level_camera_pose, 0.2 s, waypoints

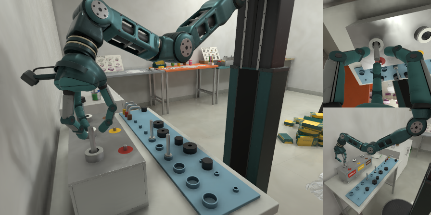R -167 168 382, 0 100 3, 27 -3 96, 33, tips 0 -25 152, 21 12 152, -22 13 152. Base. Camera 376, -1 31 95, 100 4 0
R458542346500600503527497596033t500500500i500500500m500500500 B500500500

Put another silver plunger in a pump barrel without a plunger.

R461535348500600503527497596035i501500499m499501500
